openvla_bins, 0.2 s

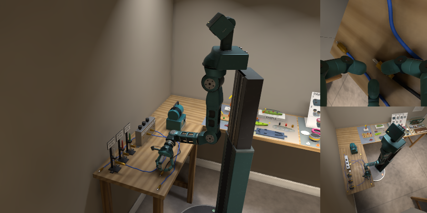R 9 399 1622, -26 95 -15, 33 23 92, 26, tips 0 -21 136, 19 11 136, -18 10 136. Base. Camera 1930, 1 -90 -43

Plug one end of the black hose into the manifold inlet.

128 137 134 126 129 130 45 128 128 128 128 128 128 128 128 128 128 128 128
